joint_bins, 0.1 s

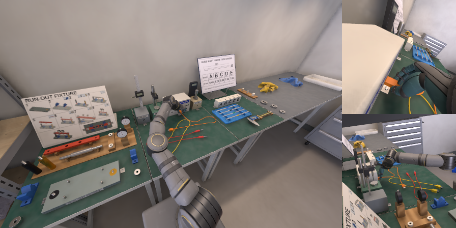R joints -19 79 -88 59 52 59 73, 632 -245 43, 35 -9 -93, -16 -99 3, 12, tips 13 29 104, 20 55 106, 5 52 105. Torso joints 430. Base. Camera 18 122 594, 71 -33 -63, -42 -91 0

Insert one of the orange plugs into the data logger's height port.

127 128 128 129 128 128 127 41 128 123 129 129 131 129 128 130 129 128 128 128 128
